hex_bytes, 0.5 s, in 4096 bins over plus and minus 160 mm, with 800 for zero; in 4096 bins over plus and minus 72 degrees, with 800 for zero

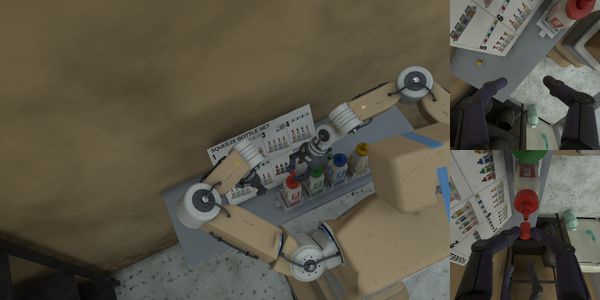R 80 1253 510, -46 87 -20, 40 0 -92, 10, tips 0 -14 145, 0 13 145. L -75 1226 451, 0 100 0, 90 0 -44, 56, tips 0 37 146, 0 -36 147. Base. Camera 2286, -11 89 44, 99 13 0

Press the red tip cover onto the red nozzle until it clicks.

89A8148E07F77EF805FF88008008008008008008058027FF8008008008DF800800800800800800800800800
